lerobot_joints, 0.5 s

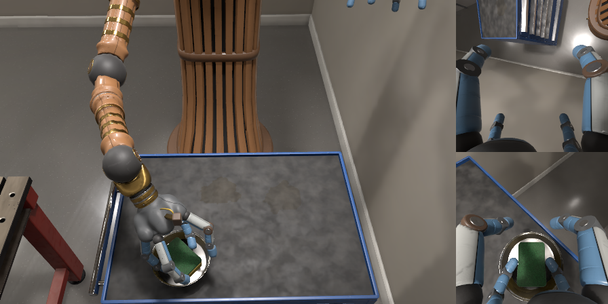R joints 17 58 -43 59 55 -66 107, 995 -74 1045, 47 48 -74, 15 -87 -47, 105, tips 0 -61 179, 60 0 179, -6 64 176, -64 6 176. L joints 11 116 77 147 -107 -109 -109, 271 522 1283, 56 -9 -83, -58 -75 -31, 195, tips 0 110 179, 110 0 179, 0 -110 179, -110 0 179. Torso joints 422. Camera 1364 8 1917, -62 2 -78, 2 100 0
{"right_j1.pos": 16.7, "right_j2.pos": 57.7, "right_j3.pos": -42.7, "right_j4.pos": 58.8, "right_j5.pos": 54.6, "right_j6.pos": -66.4, "right_j7.pos": 107.5, "right_grip.pos": 54, "right_thumb_x.pos": 0.0, "right_thumb_y.pos": -61.1, "right_thumb_z.pos": 179.1, "right_index_x.pos": 59.8, "right_index_y.pos": 0.0, "right_index_z.pos": 179.1, "right_middle_x.pos": -6.1, "right_middle_y.pos": 63.8, "right_middle_z.pos": 176.2, "right_ring_x.pos": -64.1, "right_ring_y.pos": 5.5, "right_ring_z.pos": 175.7, "left_j1.pos": 10.6, "left_j2.pos": 116.1, "left_j3.pos": 76.7, "left_j4.pos": 146.7, "left_j5.pos": -107.0, "left_j6.pos": -108.9, "left_j7.pos": -109.4, "left_grip.pos": 100, "left_thumb_x.pos": 0.0, "left_thumb_y.pos": 109.8, "left_thumb_z.pos": 178.8, "left_index_x.pos": 109.9, "left_index_y.pos": 0.0, "left_index_z.pos": 178.8, "left_middle_x.pos": 0.0, "left_middle_y.pos": -109.9, "left_middle_z.pos": 178.8, "left_ring_x.pos": -109.9, "left_ring_y.pos": 0.0, "left_ring_z.pos": 178.8, "t1.pos": 422.2}

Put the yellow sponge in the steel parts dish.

{"right_j1.pos": 24.3, "right_j2.pos": 53.6, "right_j3.pos": -41.0, "right_j4.pos": 74.9, "right_j5.pos": 56.3, "right_j6.pos": -69.4, "right_j7.pos": 110.4, "right_grip.pos": 54, "right_thumb_x.pos": 0.0, "right_thumb_y.pos": -62.8, "right_thumb_z.pos": 179.0, "right_index_x.pos": 62.5, "right_index_y.pos": 0.0, "right_index_z.pos": 179.2, "right_middle_x.pos": -0.5, "right_middle_y.pos": 62.8, "right_middle_z.pos": 178.8, "right_ring_x.pos": -62.8, "right_ring_y.pos": 0.4, "right_ring_z.pos": 178.9, "left_j1.pos": 10.6, "left_j2.pos": 116.1, "left_j3.pos": 76.7, "left_j4.pos": 146.8, "left_j5.pos": -107.0, "left_j6.pos": -108.8, "left_j7.pos": -109.5, "left_grip.pos": 100, "left_thumb_x.pos": 0.0, "left_thumb_y.pos": 109.8, "left_thumb_z.pos": 178.8, "left_index_x.pos": 109.9, "left_index_y.pos": 0.0, "left_index_z.pos": 178.8, "left_middle_x.pos": 0.0, "left_middle_y.pos": -109.9, "left_middle_z.pos": 178.8, "left_ring_x.pos": -109.9, "left_ring_y.pos": 0.0, "left_ring_z.pos": 178.8, "t1.pos": 422.6}
